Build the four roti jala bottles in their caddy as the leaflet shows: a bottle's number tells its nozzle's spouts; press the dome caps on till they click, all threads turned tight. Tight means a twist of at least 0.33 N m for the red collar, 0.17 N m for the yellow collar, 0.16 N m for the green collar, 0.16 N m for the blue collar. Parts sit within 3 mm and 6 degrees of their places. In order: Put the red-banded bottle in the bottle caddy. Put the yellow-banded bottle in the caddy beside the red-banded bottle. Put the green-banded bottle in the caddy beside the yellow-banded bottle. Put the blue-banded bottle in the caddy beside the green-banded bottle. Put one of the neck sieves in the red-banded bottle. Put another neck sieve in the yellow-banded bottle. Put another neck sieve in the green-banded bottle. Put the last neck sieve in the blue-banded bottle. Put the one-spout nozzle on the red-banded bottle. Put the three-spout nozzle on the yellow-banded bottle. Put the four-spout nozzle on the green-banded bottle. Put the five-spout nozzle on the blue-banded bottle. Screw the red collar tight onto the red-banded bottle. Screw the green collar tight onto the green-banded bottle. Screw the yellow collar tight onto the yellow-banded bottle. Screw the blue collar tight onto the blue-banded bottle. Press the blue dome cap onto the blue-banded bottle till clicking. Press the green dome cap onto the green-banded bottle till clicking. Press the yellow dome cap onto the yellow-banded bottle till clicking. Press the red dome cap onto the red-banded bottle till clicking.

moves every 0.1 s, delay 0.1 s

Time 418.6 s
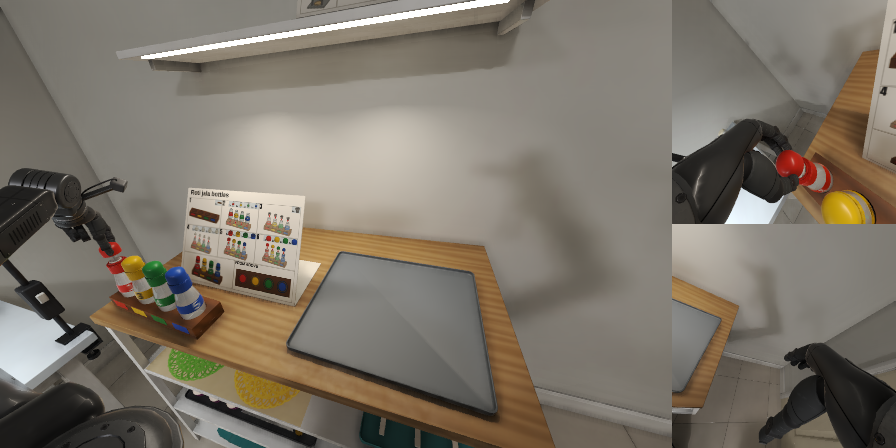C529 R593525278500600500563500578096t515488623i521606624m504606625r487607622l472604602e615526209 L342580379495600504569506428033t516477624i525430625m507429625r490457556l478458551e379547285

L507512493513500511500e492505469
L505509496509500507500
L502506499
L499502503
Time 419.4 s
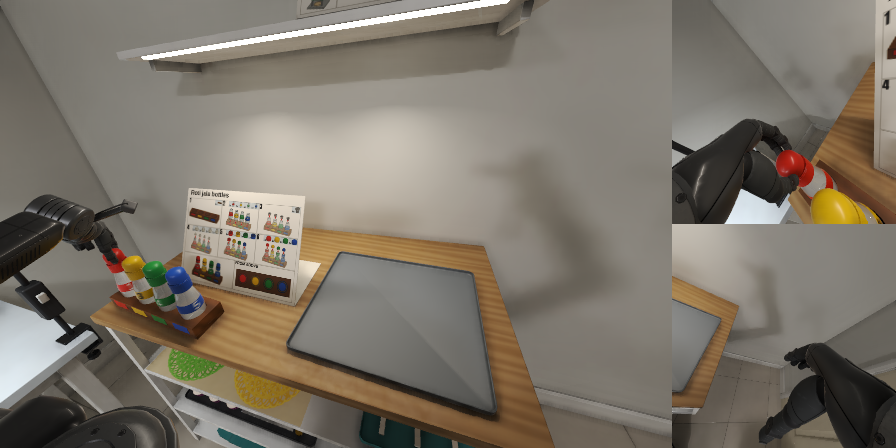C529 R593525278500600500563500578096t515488623i521606624m504606625r487607622l472604602e615526210 L342585380485598516567522429033t516477624i525430625m507429625r490457556l478458551e376548275

L498502503488500489500
L500503501490500490500
L502504500493500493500
L502503499496500497500
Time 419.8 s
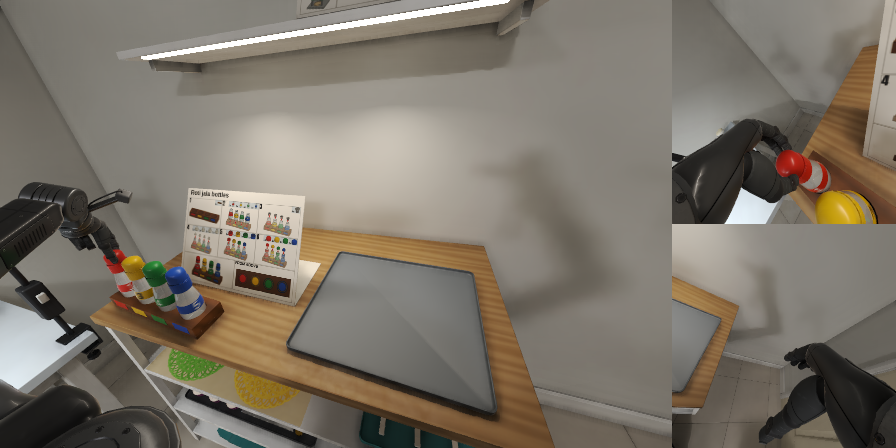C529 R593525278500600500563500578096t515488623i521606624m504606625r487607622l472604602e615526210 L342586380499600502569502427033t516478624i525430625m507429625r490457556l478458551e378548284

hold
hold
hold
L501494500
L501486499
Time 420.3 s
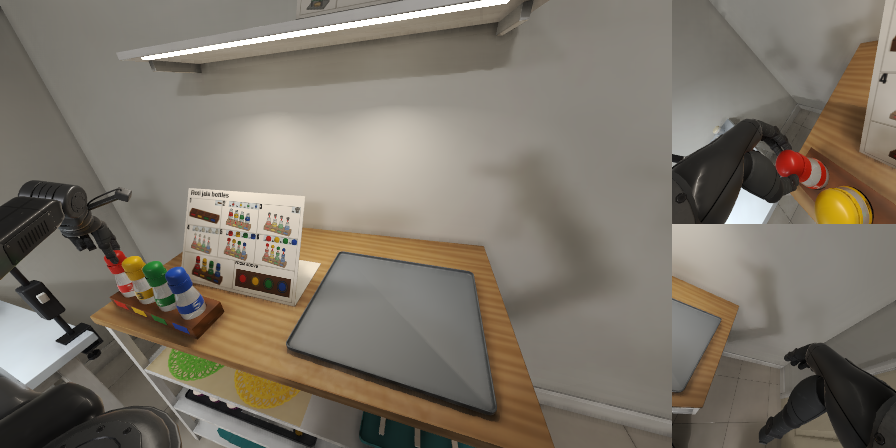C529 R593526279500600500563500578096t515488623i521606624m504606625r487607622l472604602e615526210 L342586380500600500569500427033t516477624i525430625m507429625r490457556l478458551e379549287

L501480500500500500500
L501480499
L502486499
hold
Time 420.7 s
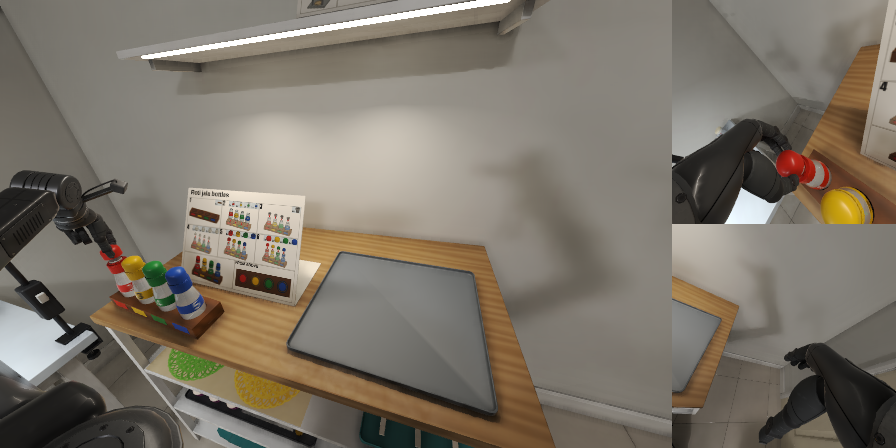C529 R593525278500600500563500578096t515488623i521606624m504606625r487607622l472604602e615526210 L342581380501600499569499427033t516478624i525430625m507429625r490457556l478458551e380547287

hold
hold
L497503497506500495500
L495508495511500489500
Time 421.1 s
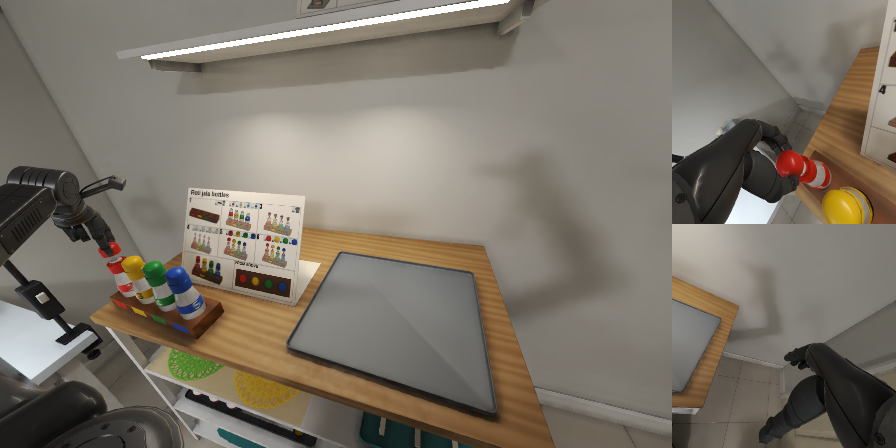C529 R593525278500600500563500578096t515488623i521606624m504606625r487607622l472604602e615526210 L342579380500600499569499427033t516478624i525430625m507429625r490457556l478458551e380547288

L493511493514500486500
L495511494513500487500t502468489
L498508496508500492500
L501505499
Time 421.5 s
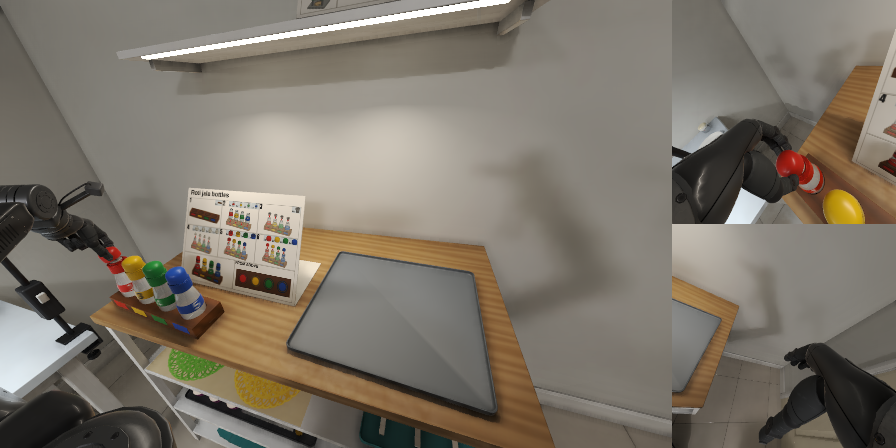C529 R593525278500600500563500578096t515488623i521606624m504606625r487607622l472604602e615526210 L341583378515598515568500427033t516478624i525430625m507429625r490457556l478458551e377552281

L505501503
L506500505
L507499505497500503500
L505500503493499507500
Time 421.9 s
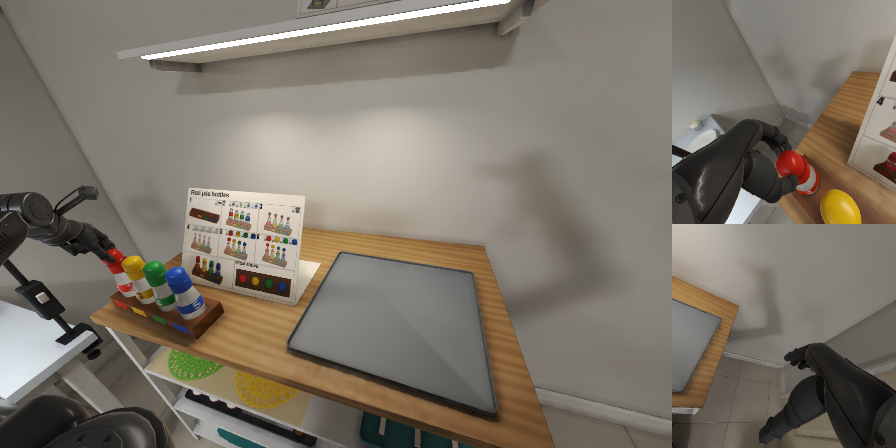C529 R594525278500600500563500578096t515488623i521606624m504606625r487607622l472604602e615526210 L341585379518597517568500427033t515477624i525430625m507429625r490457556l478458551e377553280

L505501503490500511500
L505501503489500512500
L503503501490500511500
L501503500493500508500
